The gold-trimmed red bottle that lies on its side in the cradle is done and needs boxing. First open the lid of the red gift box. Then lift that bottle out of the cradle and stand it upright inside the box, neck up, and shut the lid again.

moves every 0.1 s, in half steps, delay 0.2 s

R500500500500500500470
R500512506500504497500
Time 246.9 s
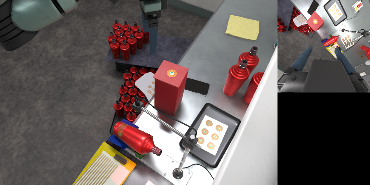C557 R500615364500600500519500402080e434570335

R501532514500508492500
R500552524498512485500
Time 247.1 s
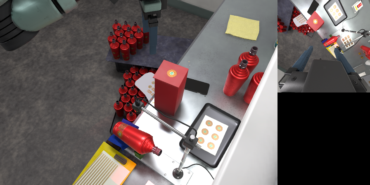C557 R500616365501600500518500402062e434571334

R499570534498518479500
R499580540497520476500e485534475
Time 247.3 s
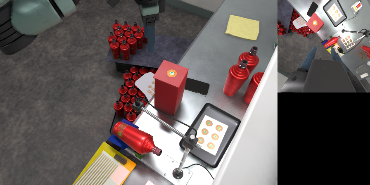C557 R500621367506600499514498401050e432573332

R502584542497522473500e495544479
R506584544496522472500
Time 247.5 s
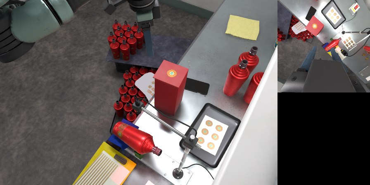C557 R500628370513599497508496400050e431574331

R509580541496522472500
R512578538496522472500
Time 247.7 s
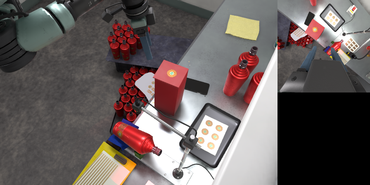C557 R501637375523597494499495400050e430579328

R512576538497522473500
R510574536497522473500
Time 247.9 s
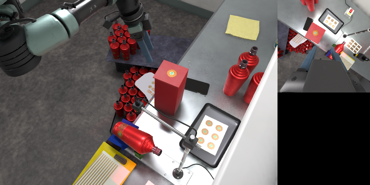C557 R502646379532594490490493401050e432582328

R509574538496522472500e548536528
R506574541496524472500e557540538
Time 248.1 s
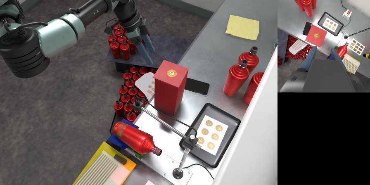C557 R503656384543589485479493402050e437588331

R501572544496524472500
R496570545496522475500
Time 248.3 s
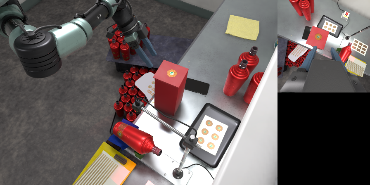C557 R504663388548585481473494404050e440589333

R495566544497520476500
R497556533498518479500
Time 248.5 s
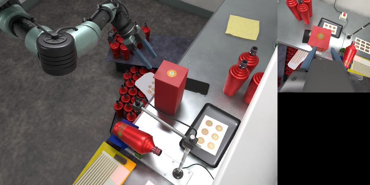C557 R504673394556578473462496408050e451599341

R501544520498512485500
R503526508500508492500
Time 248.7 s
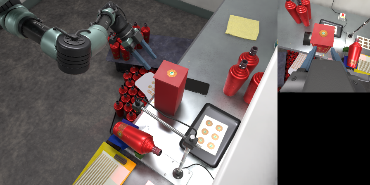C557 R503678397560574470457498410050e453603345

R501510501
R500502500500500500500
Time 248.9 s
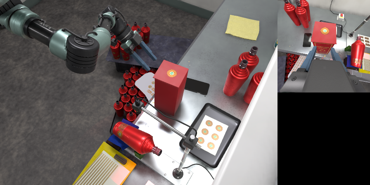C557 R503682399562571467453500412050e456609350

hold
hold
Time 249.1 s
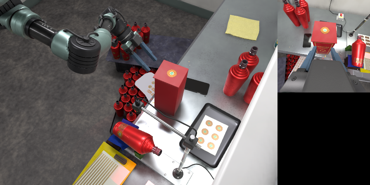C557 R504683399562571466452500412050e457611351

R507510495e501494501
R518526489
R525530485
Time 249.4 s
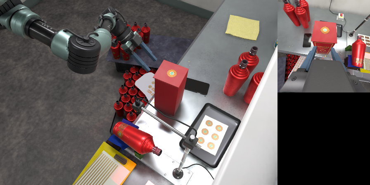C557 R504683399562571466452500412050e457611351

R528524485
R522506488
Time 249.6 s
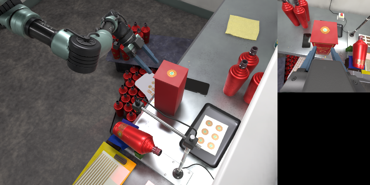C557 R506686398562571466452500412050e457611351

R511488494
R504470498
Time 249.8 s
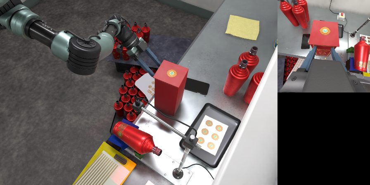C557 R509688396562571466452500412050e456612350

R504460498
R514452491e497464489
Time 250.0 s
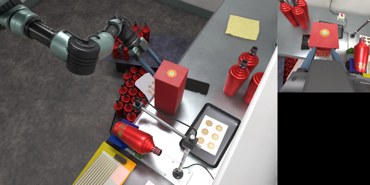C557 R510686396562571466452500412050e456611350

R528444485e495456487
R539438478
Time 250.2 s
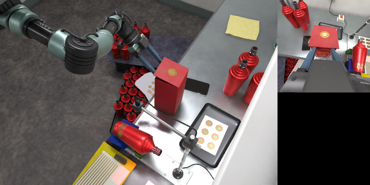C557 R511681395562571466452500412050e456609349

R547436475
R555442469
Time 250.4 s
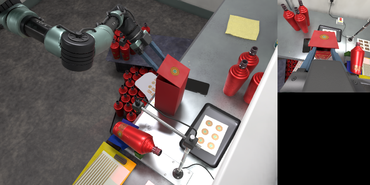C557 R514675393562571466452500412050e455604347

R564454466e493468493
R570468461
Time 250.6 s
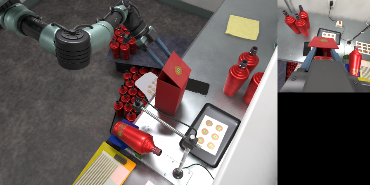C557 R520668390562571466452500412050e454600346

R573482461
R564498466
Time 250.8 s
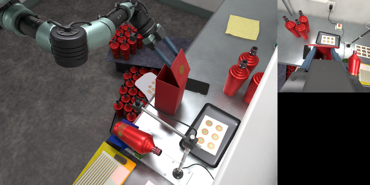C557 R529663385562571466452500412050e453596345

R550508475
R530508484
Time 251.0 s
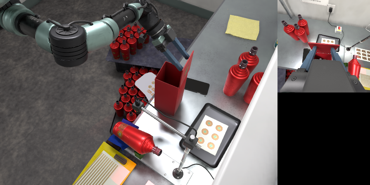C557 R535662382562571466452500412050e453596345

hold
R501500499
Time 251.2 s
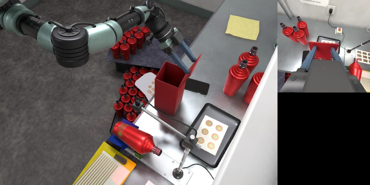C557 R540663379562571466452500412050e454597345

R500500500
Re500494500
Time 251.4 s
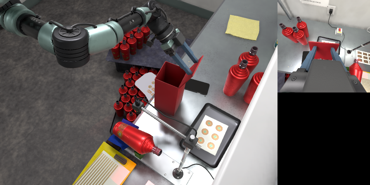C557 R540663379562571466452500412050e454598345

R487500496499502504500
R467500489498504509500
R446510470495508517500e487484485
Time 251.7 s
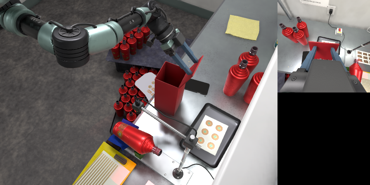C557 R540663379562571466452500412050e454597345

R433524449496512526500
R429540435494514530500
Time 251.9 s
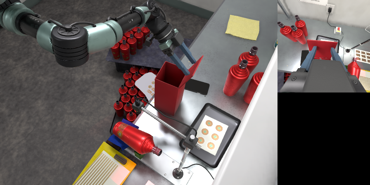C557 R537663378559572465451498413050e453596344

R433554428494514533500
R444564422494516533500e491514489
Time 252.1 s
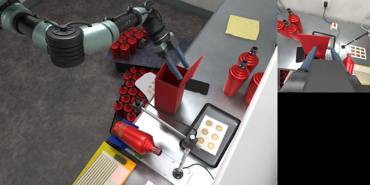C557 R528667371548578460447490416050e450595341

R455568419492518533500
R465568420492520533500
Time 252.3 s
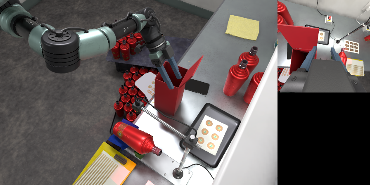C557 R522671365539581457445483418050e449596339

R474572419493520531500
R479574419491518530500
